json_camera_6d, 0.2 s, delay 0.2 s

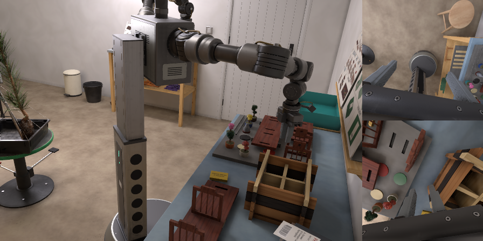R 432 71 1236, -4 92 40, 27 39 -88, 28. L 21 -485 1875, -4 92 40, 83 26 -50, 110. Base. Camera 732, 4 -91 -40
{"right": {"position": [0.432, 0.071, 1.236], "rotation": [0.962, -0.075, 0.263, 0.271, 0.393, -0.879], "gripper": 0.028}, "left": {"position": [0.021, -0.485, 1.875], "rotation": [0.562, -0.310, 0.767, 0.826, 0.256, -0.502], "gripper": 0.110}, "base": [0.000, 0.000, 0.000]}

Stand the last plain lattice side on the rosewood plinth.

{"right": {"position": [0.441, 0.066, 1.246], "rotation": [0.971, -0.061, 0.232, 0.237, 0.396, -0.887], "gripper": 0.028}, "left": {"position": [0.021, -0.485, 1.874], "rotation": [0.562, -0.310, 0.767, 0.826, 0.256, -0.502], "gripper": 0.110}, "base": [0.000, 0.000, 0.000]}
